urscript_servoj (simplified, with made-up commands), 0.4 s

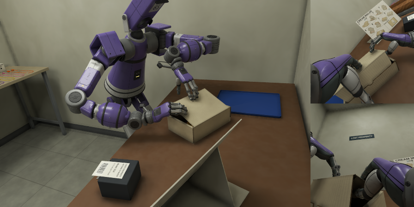R joints 59 59 -64 106 58 30 30, 514 -98 123, 40 85 -33, 64 -1 76, 28, tips 16 19 124, 18 61 125, 4 64 126, -13 65 121. L joints 111 31 -90 133 41 -92 89, 436 7 140, 8 0 -100, -98 19 -8, 96, tips 15 12 123, 21 -105 124, 4 -106 125, -13 -107 121. Torso joints 397. Base. Camera 1166 -745 611, -72 55 -43, 64 76 -11
right: servoj([1.0229, 1.0287, -1.1195, 1.8466, 1.0200, 0.5195, 0.5297])
right: rq_move(180)
right: set_thumb([0.016, 0.019, 0.124])
right: set_index([0.018, 0.061, 0.125])
right: set_middle([0.004, 0.064, 0.126])
right: set_ring([-0.013, 0.065, 0.121])
left: servoj([1.9379, 0.5481, -1.5642, 2.3272, 0.7132, -1.6112, 1.5488])
left: rq_move(0)
left: set_thumb([0.015, 0.012, 0.123])
left: set_index([0.021, -0.105, 0.124])
left: set_middle([0.004, -0.106, 0.125])
left: set_ring([-0.013, -0.107, 0.121])
set_torso([0.397])
set_base([0.000, 0.000, 0.0000])

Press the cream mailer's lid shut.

right: servoj([1.0431, 1.1740, -1.1485, 1.8456, 0.9412, 0.6147, 0.6992])
right: rq_move(140)
right: set_thumb([0.015, 0.015, 0.124])
right: set_index([0.020, 0.072, 0.125])
right: set_middle([0.004, 0.073, 0.126])
right: set_ring([-0.013, 0.073, 0.121])
left: servoj([1.9285, 0.5511, -1.5700, 2.3376, 0.7047, -1.6146, 1.5563])
left: set_index([0.021, -0.106, 0.124])
